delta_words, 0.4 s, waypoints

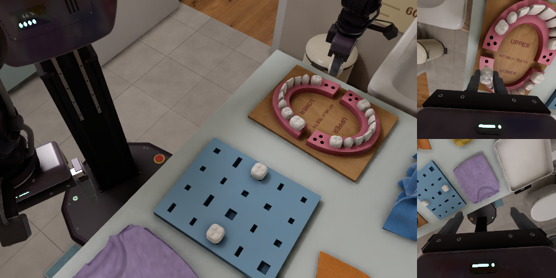R -226 499 218, 1 100 0, -87 1 -49, 110. L 327 724 728, 0 100 0, -50 0 -86, 29. Base. Camera 831, -1 82 57, 100 1 0

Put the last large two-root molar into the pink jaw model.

R right 0 L right 1 down 21 tipaway 0 close 29 B500500500
